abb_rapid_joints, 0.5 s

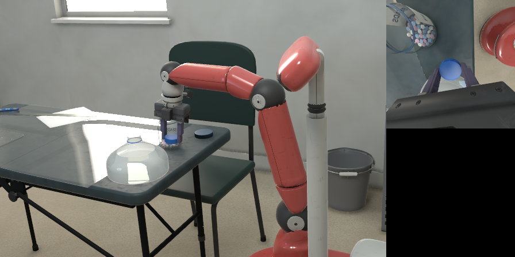R joints -21 6 -29 85 3 83 -101, 505 -34 814, 12 -1 -99, -99 -6 -12, 48. Torso joints 190. Camera -474 1389 1452, 50 -80 -34, -86 -50 -8
MoveAbsJ [-21.2,5.7,-28.6,85.0,3.3,82.8,-100.6], vmax, fine, tool0;
g_MoveTo 48.1;
Set_torso [189.9];

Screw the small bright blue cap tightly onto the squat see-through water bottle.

MoveAbsJ [-23.8,5.2,-23.1,71.5,2.2,84.4,-123.7], vmax, fine, tool0;
g_MoveTo 38.2;
